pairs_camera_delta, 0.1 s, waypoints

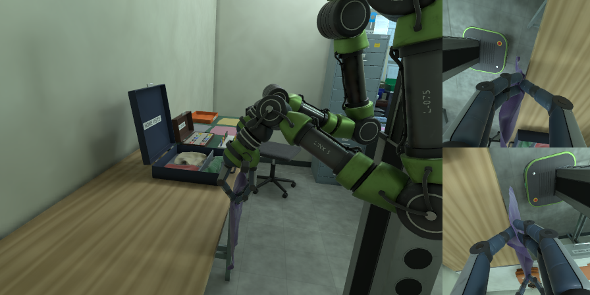R 85 45 950, -11 99 11, 96 13 -25, 0, tips 0 -6 146, 12 3 147, -12 0 146. L 45 128 720, -4 95 31, -100 -6 4, 0, tips 0 15 143, 12 1 145, -12 2 144. Base. Camera 1356, 5 -95 -31

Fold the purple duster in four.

R: position x=-1 y=+11 z=+7 rotation rx=-0.2 ry=+0.1 rz=-0.2 grip=+1 thumb thumb_x=+0 thumb_y=+31 thumb_z=-20 index index_x=+0 index_y=-25 index_z=-14 middle middle_x=+0 middle_y=-24 middle_z=-14 | L: position x=-2 y=+16 z=+8 rotation rx=-0.1 ry=+0.4 rz=-1.3 thumb thumb_x=+0 thumb_y=-24 thumb_z=-13 index index_x=+0 index_y=+19 index_z=-12 middle middle_x=+0 middle_y=+17 middle_z=-11 | base forward=+0 left=+0 turn_left=+0.0
